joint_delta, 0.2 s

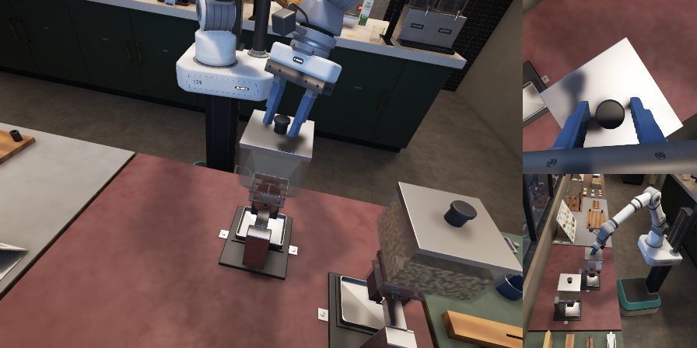R joints -27 34 86 -21 54 74, 648 227 340, 26 -19 -95, -58 -81 1, 46. Torso joints 581. Camera 1063 185 577, -75 4 -66, -6 99 12

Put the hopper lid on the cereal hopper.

R499493494503512496500
